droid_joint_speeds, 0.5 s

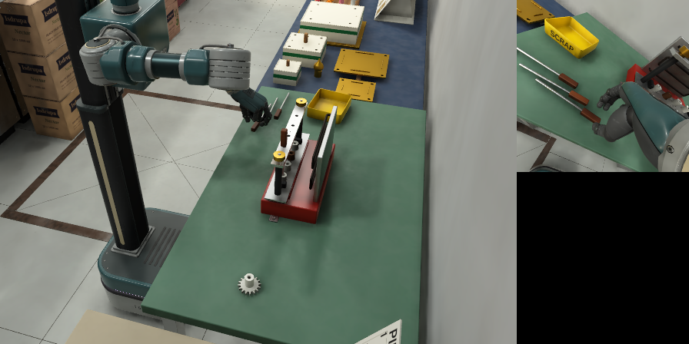R joints 98 5 -118 124 -134 81 -47, 382 117 40, 0 11 -99, 100 0 0, 32, tips 15 22 124, 24 67 125, 7 70 125, -10 41 60, -21 39 55. Torso joints 643. Base. Camera 733 -1131 918, -20 74 -65, 96 27 1

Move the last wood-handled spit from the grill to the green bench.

[0.54, -0.05, 0.11, -0.15, 0.91, 0.44, -0.86, 0.72, 0.001, 0.007, 0.000, 0.000, 0.000, 0.000, 0.000, -0.004, 0.002, 0.000, -0.001, 0.009, -0.001, 0.000, 0.005, 0.000, 0.000, 0.000, 0.000]
